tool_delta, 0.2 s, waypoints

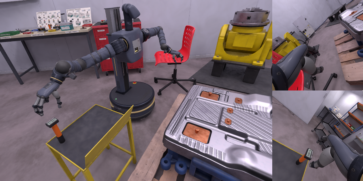R -463 430 547, -13 97 -22, -50 -26 -83, 78, tips 15 0 125, 24 93 126, 6 93 125, -10 41 65, -22 39 58. L 417 602 1472, 33 94 -9, -91 34 25, 42, tips 15 -19 125, 23 -75 125, 6 -75 125, -10 -40 66, -21 -39 60. Base. Camera 1174, -4 54 84, 100 8 0

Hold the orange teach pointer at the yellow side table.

R500483483494500500499t500500500i500500500m500500501r500500501l501500501 L499501500500500500501t500502500i500500500m500500500r500499498l500500500 B500500500
